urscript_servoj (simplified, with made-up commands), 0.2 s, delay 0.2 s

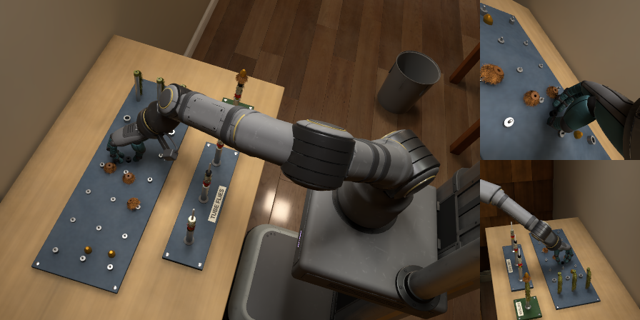R joints 137 -56 123 98 100 41 -79, 587 45 14, 0 0 -100, 97 26 0, 19, tips 13 23 105, 21 56 106, 6 55 106. Torso joints 508. Base. Camera 345 479 802, 0 -55 -84, -95 -25 16
servoj([2.3872, -0.9859, 2.1523, 1.7100, 1.7392, 0.7105, -1.3800])
rq_move(193)
set_thumb([0.013, 0.023, 0.105])
set_index([0.021, 0.056, 0.106])
set_middle([0.006, 0.055, 0.106])
set_torso([0.508])
set_base([0.000, 0.000, 0.0000])

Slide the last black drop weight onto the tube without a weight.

servoj([2.3896, -0.9896, 2.1556, 1.7090, 1.7458, 0.7091, -1.3860])
rq_move(226)
set_thumb([0.013, 0.028, 0.105])
set_index([0.020, 0.050, 0.106])
set_middle([0.006, 0.049, 0.106])
set_base([0.000, 0.000, -0.0006])
